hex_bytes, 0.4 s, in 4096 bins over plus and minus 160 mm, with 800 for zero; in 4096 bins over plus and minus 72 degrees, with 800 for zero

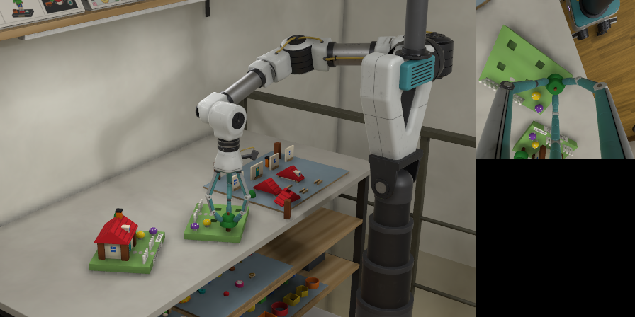R -26 933 1901, 0 100 0, -3 0 -100, 34, tips 0 -24 199, 20 12 200, -21 12 200. Base. Camera 1001, 0 37 93, 100 0 0

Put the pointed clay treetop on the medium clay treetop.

800800800800800800BF48007C380183F8288037D0820801800800800
